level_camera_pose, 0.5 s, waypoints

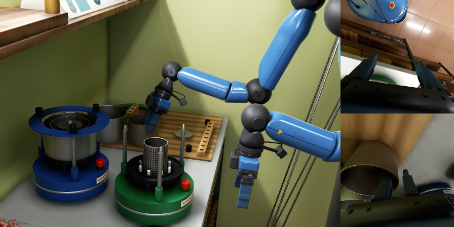R -49 625 1475, -34 93 -15, 40 0 -92, 28. L 226 619 1022, -6 100 0, -8 0 -100, 94. Base. Camera 719, 2 36 93, 100 -5 0
R488656619466593485540500408028 L556655505494600500492500400094 B500500500

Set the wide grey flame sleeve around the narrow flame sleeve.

R488656619466593485540499408000
